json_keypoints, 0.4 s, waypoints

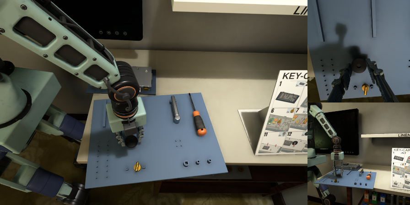R 403 17 50, 0 1 -100, 90 45 0, 42. Base. Camera 506 -228 613, -7 59 -81, 99 17 3
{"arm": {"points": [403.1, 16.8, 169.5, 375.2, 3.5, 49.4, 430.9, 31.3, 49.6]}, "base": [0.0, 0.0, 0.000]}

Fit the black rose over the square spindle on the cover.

{"arm": {"points": [359.6, 168.3, 201.9, 336.1, 154.5, 81.6, 383.6, 185.3, 82.1]}, "base": [-0.1, 0.0, 0.000]}
